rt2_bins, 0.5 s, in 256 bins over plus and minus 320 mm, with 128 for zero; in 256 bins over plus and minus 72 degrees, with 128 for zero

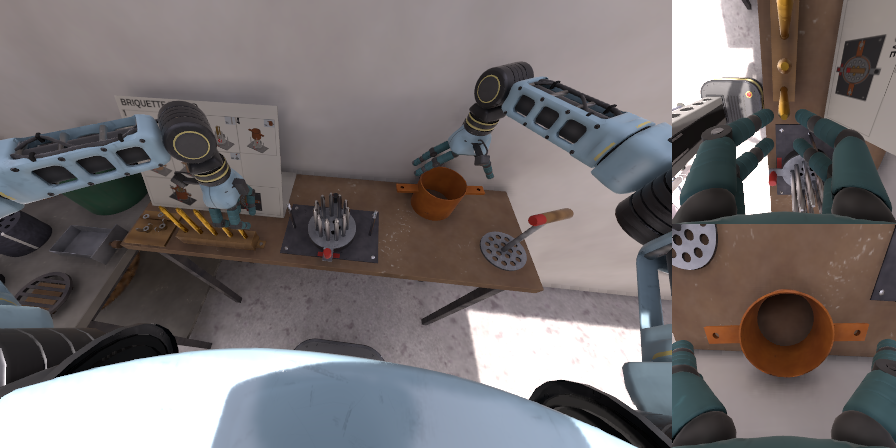R 594 -243 935, 1 0 -100, -7 100 0, 112, tips 19 -92 115, 19 93 114, -19 94 114, -19 -93 114. L 387 261 940, 0 0 -100, 100 1 0, 21, tips 18 19 131, 19 -18 131, -19 -19 131, -19 18 131. Base. Head 7 57. Camera 123 9 1368, 53 6 -84, 12 -99 0

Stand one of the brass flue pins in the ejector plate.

0 128 128 128 128 128 128 0 128 128 128 128 128 128 128 128 128 128 128 128 127 130 128 128 128 128 205 128 128 128 128 128 128 128 128 128 128 128 128 128 128 128 128 128
